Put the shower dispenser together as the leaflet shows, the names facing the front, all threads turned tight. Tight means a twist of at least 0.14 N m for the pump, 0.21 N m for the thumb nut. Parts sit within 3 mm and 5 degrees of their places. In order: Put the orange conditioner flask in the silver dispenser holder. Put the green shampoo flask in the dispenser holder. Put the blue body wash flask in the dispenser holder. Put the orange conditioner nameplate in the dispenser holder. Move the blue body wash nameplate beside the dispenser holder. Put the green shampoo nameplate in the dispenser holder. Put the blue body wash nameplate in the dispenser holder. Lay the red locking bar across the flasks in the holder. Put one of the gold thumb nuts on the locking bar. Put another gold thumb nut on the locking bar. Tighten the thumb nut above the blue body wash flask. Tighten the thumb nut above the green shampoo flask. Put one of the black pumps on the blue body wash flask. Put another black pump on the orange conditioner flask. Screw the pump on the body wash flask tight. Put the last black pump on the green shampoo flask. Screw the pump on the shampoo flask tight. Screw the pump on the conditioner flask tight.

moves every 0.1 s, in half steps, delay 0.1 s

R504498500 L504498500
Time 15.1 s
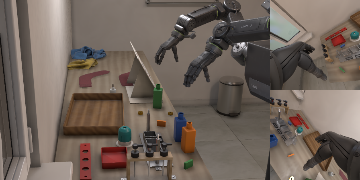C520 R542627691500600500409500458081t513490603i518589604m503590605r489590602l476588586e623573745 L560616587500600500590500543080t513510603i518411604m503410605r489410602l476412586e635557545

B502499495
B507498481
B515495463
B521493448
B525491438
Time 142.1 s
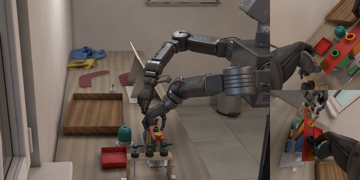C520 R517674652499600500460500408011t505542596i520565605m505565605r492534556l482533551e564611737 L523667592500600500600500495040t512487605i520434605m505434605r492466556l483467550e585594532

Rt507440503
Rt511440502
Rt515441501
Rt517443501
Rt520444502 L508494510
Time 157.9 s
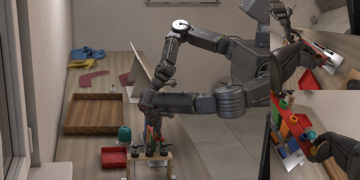C520 R518674655500600501414501448038t512514605i520564605m505565605r491534556l482533550e561598731 L525674593499600501479500402011t529472603i519443605m503454603r492464547l482465543e580613534

Lt488480492i499515495m502503497
Lt487482493i499514496m501502498
Lt486483494i499513496m501501498
Lt486484494m501500498
Lt486484495
R508498502
R510498504 Lt487480493i498514496m501502498
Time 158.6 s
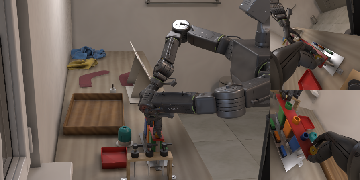C520 R518674655500600500418500443038t512514605i520564605m505565605r491534556l482533550e562598733 L525674593499600500478500402011t530472602i520443605m503454603r492464547l482465543e580613534

Lt487479492
R510496502 Lm501503498
hold
hold
hold
Rt500505500i500496500m500495500 Lt493488496i499509497m501501498
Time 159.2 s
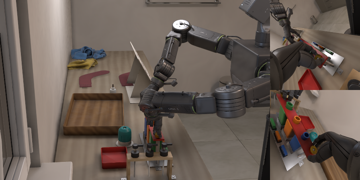C520 R519674655500600500418500443038t512514605i520564605m505565605r491534556l482533550e563598733 L525674593499600501478500402011t530472602i519443605m503454603r492464547l482465543e580613534

R506496502t500510500i500491500m500490500 Lt498498500i500502500m500500499
Rt500512500i500489500m500488500 Lt500501500i500499500m500499500
Rt501503499i500498500m500498499 Lt499501500i500498500m500498500
Rt501514496i499495499m500493497r500500498l500500499 Lt499502500i500498500m500497500
Rt503526489i498488496m499487493l501500498 Lt499502500i500497500m500496500
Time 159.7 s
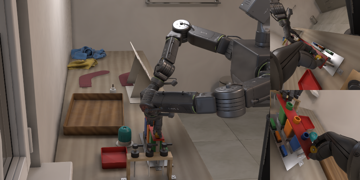C520 R519674655500600500418500443023t513522605i520557605m505557606r491534556l482533550e563598734 L525674594499600500478500402014t531474603i519441606m502453603r492464547l482465543e580613534

R504498500t504533485i498483494m499482492r500500497 Lt495508501i500493500m500487501r500500501l500500501
R502498500500506500500t503530486l501500498 L502494498t489512502i500492500m502482501r500501503l500501503
R502498500500538500500t503530486i498482493m500480491r500500498l500500498 L498468496500492500500t488510502i501495500m502483501r500503504l501502504
R502496498500578500500r500500498l500500498e474512464 L492440490500484500500t489505501i501499500m503493501r500501505l501501504
R502496498500610500500t504531485i498483494r500500498l500500498 L474426466500464500500t493502500m501500501l500500503
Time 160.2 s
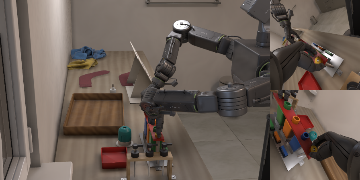C520 R519674655500600500413500451018t512525604i520556605m507557605r492534552l482533547e562599733 L526671593500600500479500402040t519486605i520433606m504432605r492466551l482467546e580613534

R502496498500626500500r500500498e452504416 L452430438500446500500r500500503l500500503
R502496500500630502500t509531485i497485495m496479490r500500498l500501498e452472392 L434450416500432500500t498501500m500502500
R502494502502626502500e459444372 L424466404500428500500r500500502
R502494506502594504500t516530486i497489496m496477489r500501498l500501498e474444396 L424478404500430500500t499500500
Rt519529487m500478490 L428488410500434502500r500500501
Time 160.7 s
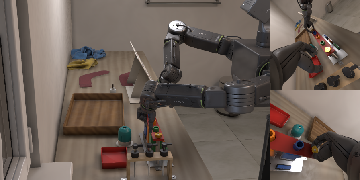C520 R519674654501600499405501530015t502528602i521551604m503558606r492534549l482534544e554597717 L515660579500600500518500402040t513487605i520434606m505434605r492466555l482467550e584607529

R502494510502524502500 L440502424498440502500
Rt521527487r500501499l500501499 L452516442498450502500e500500502
Rt522526488m503479491 L470530462498462502500
Rm503480491 L484534480498474502500
Rt521525488r500501499 L496526494
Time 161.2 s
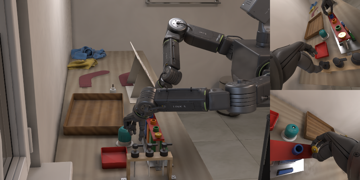C520 R519674654500600500410500544015t504527603i523551604m503558606r492535547l482535543e553592709 L504663566500600501551500414040t513487605i520434606m505434605r492466555l482467550e585607528

Rt521525489i495489495m501480491
Rt520524490 L502506504500498500500
R502496500t518525489m498484492 L502502502
Rt517526488i496484494
hold
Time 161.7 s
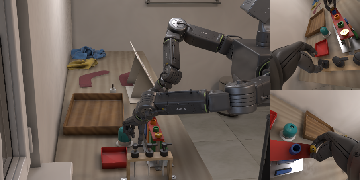C520 R519674655500600500410500545018t509525604i521555605m504555605r492536547l482535542e553592710 L503666566500600500555500416040t513487605i520434606m505434605r492466555l482467550e585608528

Rt517530485i496482493m501485493
Rt517532483i496480492m501484492
Rt517533483
hold
L500500496
L500500494
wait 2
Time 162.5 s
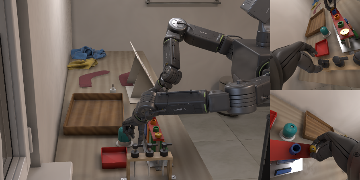C520 R519674655500600500410500545018t509525604i520556605m503555604r492536547l482535542e553592710 L503666565500600500555500417040t513487605i520434606m505434605r492466555l482467550e585609528

L502498498
hold
Rt517532484m501484493
Rt512525490i497484494m501488495 L502502500t500497500i500504500m500503500
Rt505509498i499495499m500496499e500494492 L502516500500498500500t500495500i500506500m500505500
R500498494500504500500t500499500i500501500m499501500 L502530498t500495500i500506500m500505500
R502498496500502500500i500501500m500501500e500484484 L502534498500496500500t500495500i500506500m500505500
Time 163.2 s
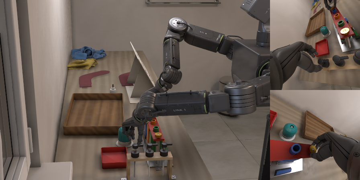C520 R519673655500600500411500545019t508524604i521557605m504555605r492536547l482535542e553592709 L503667565500600500555500417033t513484605i520438606m505438605r492466555l482467550e585609529

Rt502498500i500502500m500502500e502480486 L502530500500498500500t500496500i500506500m500505500
Rt502498500i500502500m500502499 Lt500496500i500506500m500505500
R502498500t502494500i500505500m500505499r500499501l500499501 L504508502t500495500i500507500m500505500
Rt502489500i500510500m501512500 Lt500495500i500507500m500505500
R502494502500498500500t502490500i499508500m502511500r500500504l501498504 Lt500498500m500505500
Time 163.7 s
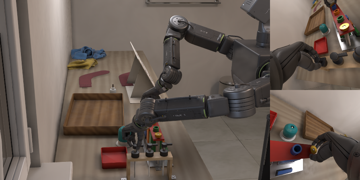C520 R519673655500600500411500545030t510519604i521562605m503561604r492535547l481535543e553589707 L503672565500600500556500417019t513478605i520447606m505446605r492466555l482467550e585611529

R502468504500490500500t502494500i499504500m502505500r500499503e512472508 Lt500500499i499501499m500505500
R504442510500474500500m501499500r500499506l501499505e526452530 Lm500505500
R512426532500446500500e548444578 L502496500m500505500
R524426556500418500500r500499504l500500503e570472638 L502486502t500492499i500505499m500501499
R532438580498400500500r500500502e591526688 L502458502t501487498i499508499m500502498r500500498l500500498
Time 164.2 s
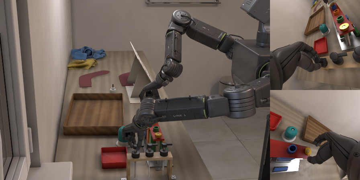C520 R520665657500600501404500529044t512511604i520568605m505568605r492534554l482533549e556583711 L503672565500600500556500417017t513479604i520448605m505452606r492466555l482467550e585611529

R538450594498390500500e615574710 L502424504t501486497i499507498m500503497l501500498
R538462602498388500500e633606698 L502390504i499508497m500505497r500500497
R540468608500386500500e641602660 L504368504l501500498
R538468608500386502500 L506362514r500500498
R536468604498388502500 L510366534i498508498m500505498r500500498l500500498
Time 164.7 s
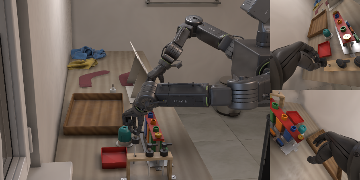C520 R527656676501600501410502456044t512511604i520568605m505567605r492534555l482533550e579594749 L503654565500600500556500417014t512477605i521450606m505451605r492466552l483467547e586605528

R532470590498398502500 L518396570t502487497r500500498l500500498e498444516
R526474574496414502500 L526426604500498500500r500500498e492450520
R518482548496442500500 L532454628t502486496m499506498r500500498l500500498e490454524
R512490526 L534468640t502485496i498509497r500499498l500499498e482458532
L536476644500498500500t502484495i498510496m500507497e476460540
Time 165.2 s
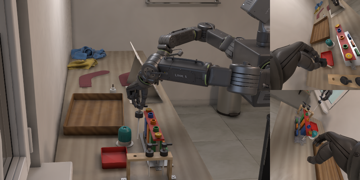C520 R532651692499600500450499413044t512511604i520568605m505567605r492534556l482533550e598605761 L507637582500600500557500418014t512477605i521449606m505451605r492466549l482467544e586594531

L536478644e472460548
L538478644502498500500r499499499l500499499e470458556
L538476644e468456564
L538478644502498500500e468456572
L536478642e468456580
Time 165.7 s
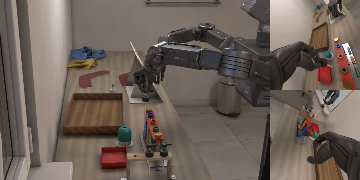C520 R532651692500600500453500412044t512511604i520568605m505567605r492534556l482533550e598605762 L513632611500600500558500419014t512477604i521450606m506451605r491465547l482465543e581585540

L536482636e470460582
L532488624e474466580
L528504604
L522520580
L516532550t503484495r500499499
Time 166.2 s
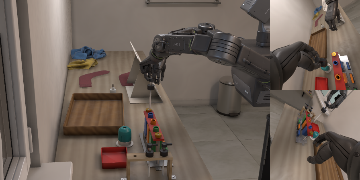C520 R532651693500600500453500412044t512511604i520568605m505567605r492534556l482533550e598605762 L519630637500600499559499419014t512477604i521450606m506451605r491465547l482465543e575577556

L510538526502498500500
L506528508
hold
hold
L502500498
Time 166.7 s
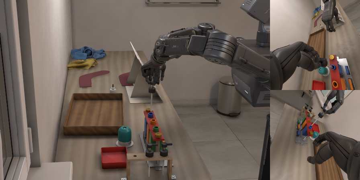C520 R532651692500600500453500412044t512511604i520568605m505567605r492534556l482533550e598605762 L520636642500600500559500419014t513477604i521450606m506451605r491464547l482465542e573577560

hold
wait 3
R500498496
R498498496
hold
hold
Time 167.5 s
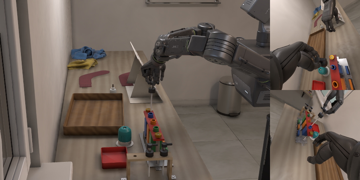C520 R532651692500600500453500412044t512511604i520568605m505567605r492534556l482533550e598605761 L520636642500600500559500419014t513477604i521450606m506451605r491464547l482465542e573578560

hold
hold
L500498498500492500500
L498500498502486498500t504484496
L500510498502486498500
L502524498
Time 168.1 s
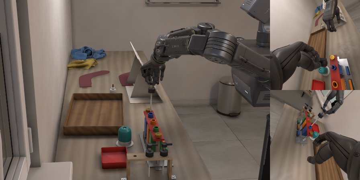C520 R532651692500600500453500412044t512511604i520568605m505567605r492534556l482533550e598605761 L520636642501600501563500422014t514477605i521450606m506452605r491464547l482465542e573577561

L504554496504496500500e492512504
L504582494508500502500e486526500
L504604490510500502500e482536498
L504606488512500502500t501483495e480542498
L504590490e482536502
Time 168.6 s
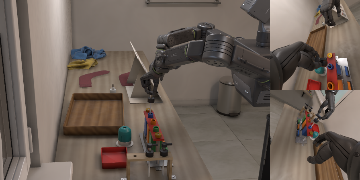C520 R532651692500600500453500412044t512511604i520568605m505567605r492534556l482533550e597605761 L520650641500600505565503424014t514477605i521449606m506452605r491464547l482465542e572579561

L504568494506500500500e486528506
L504544498
L504528500
R502498498 L502512502498500500500
L502506506494500500500
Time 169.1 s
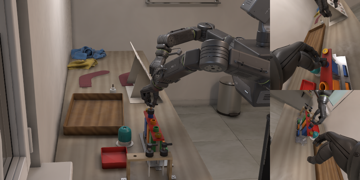C520 R532651692500600499453500412044t512511604i520568605m505567605r492534556l482533550e598605761 L520661641501600508565506424014t514477605i521449606m506452605r491464547l482465542e569584562

L502502508492500500500
L502500510492500500500e492508516
L502502506494500500500e492514506
L502506500496500500500e494520496
L502510496496500500500e494518498
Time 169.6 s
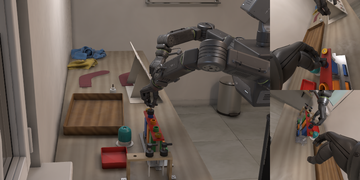C520 R532651692500600499453500412044t512511604i520568605m505567605r492534556l482533550e597605761 L520662642501600503565502424014t514477605i521449606m506452605r491464547l482465542e568585565

L502512496
L502508498
L504504500498500500500
hold
hold
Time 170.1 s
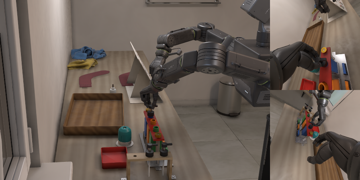C520 R532651692500600500453500412044t512511604i520568605m505567605r492534556l482533550e597605761 L520664642501600501565500424014t513477605i521450606m506452605r491464547l482465542e567587565

L502502498
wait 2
Lt501491498i499505499m499503499
Lt500501500i500501500m500501500
Li500499500m500499500
Lt500501500i500498500m501498500
Lt500501500i500498500m500497500
L504494498t500502500i500497500m500497500
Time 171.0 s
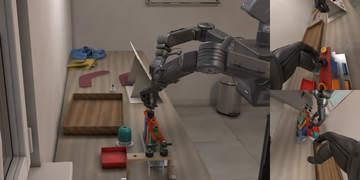C520 R532651692500600499453500412044t512511604i520568605m505567605r492534556l482533550e597605761 L520664642501600501565500424017t513479605i521448606m506450605r491464547l482465542e567587565

L504466492500502500500t500507500i499491500m500489500r500501503l500501502
L502436480500504500500t500510500i499487500m500486500l500501504
L500432444500508500500t500506499i499490499r500501506l500501503
L500448406500512500500r500500504l501501505e534508410
L498476374500514500500r500500502e540528392
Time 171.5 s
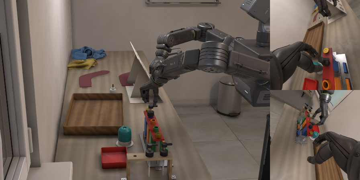C520 R532651692500600499453500412044t512511604i520568605m505567605r492534556l482533550e597605761 L520657639501600501563500423039t513488605i520435606m506436605r491465550l482466546e569585560

L496494360500516500500t500499500r500500502e546540390
L496504354500518502500e550550394
L496508354498518502500l500500501
L498508354498518500500r500500501
L498508354498516500500
